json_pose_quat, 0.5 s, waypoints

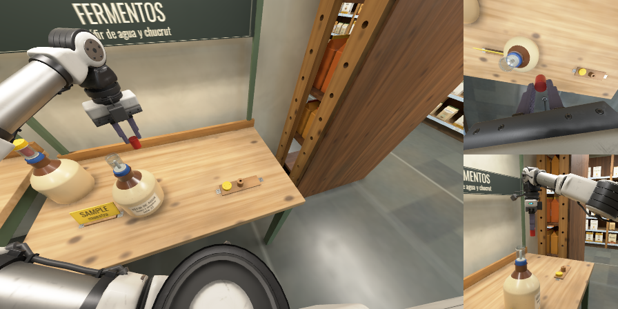R 659 232 365, 0 -1 -100, 55 -83 1, 24. Base. Camera 250 -12 668, 69 -10 -72, -15 -99 0
{"arm": {"position": [0.659, 0.232, 0.365], "rotation": [0.003, 0.958, 0.287, -0.001], "gripper": 0.024}, "base": [0.000, 0.000, 0.000]}

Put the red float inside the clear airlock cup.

{"arm": {"position": [0.654, 0.321, 0.365], "rotation": [0.000, 0.958, 0.287, 0.000], "gripper": 0.019}}
